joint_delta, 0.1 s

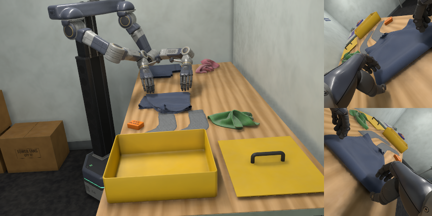R joints -14 64 -106 81 34 -108 138, 405 39 51, 15 -11 -98, 80 -57 19, 45, tips 15 17 124, 21 77 125, 4 77 125, -13 78 121, -28 79 110. L joints 28 33 -26 66 57 -75 -68, 566 165 52, 9 -16 -98, -48 86 -19, 46, tips 15 -16 124, 21 -77 125, 4 -77 125, -12 -78 122, -28 -80 109. Torso joints 627. Base. Camera 1624 -1227 639, -62 69 -38, 76 64 -8

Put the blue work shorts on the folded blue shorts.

R496490494483492510499501t500500500i500500500m500500500r500500500l500500500 L495494503483508516481501t500500500i500500500m500500500r500500500l500500500 B500500500
